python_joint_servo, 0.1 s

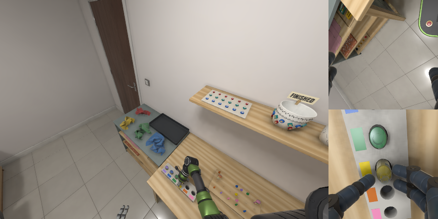R joints -3 1 76 29 -101 50, 406 -157 854, 3 -3 -100, 68 -74 4, 24, tips 0 -20 145, 12 21 147, -12 21 146. L joints -6 -56 137 0 -92 1, 167 212 1011, 48 -5 -88, -87 8 -48, 126, tips 0 75 145, 12 -74 147, -12 -74 147. Torso joints 829. Base. Camera 116 -3 1845, 76 -3 -65, -4 -100 0
right.servo_j([-0.050, 0.011, 1.324, 0.499, -1.762, 0.865])
right.gripper.move(0.024)
right.move_thumb(0.000, -0.020, 0.145)
right.move_index(0.012, 0.021, 0.147)
right.move_middle(-0.012, 0.021, 0.146)
left.servo_j([-0.105, -0.983, 2.397, 0.005, -1.610, 0.014])
left.gripper.move(0.126)
left.move_thumb(0.000, 0.075, 0.145)
left.move_index(0.012, -0.074, 0.147)
left.move_middle(-0.012, -0.074, 0.147)
torso.move(0.829)
base.move(0.000, 0.000, 0.000)

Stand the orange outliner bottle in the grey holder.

right.servo_j([0.056, -0.015, 1.488, 0.446, -1.948, 0.774])
right.gripper.move(0.028)
right.move_thumb(0.000, -0.023, 0.145)
right.move_index(0.012, 0.022, 0.147)
right.move_middle(-0.012, 0.022, 0.146)
left.servo_j([-0.108, -0.983, 2.397, 0.006, -1.611, 0.017])
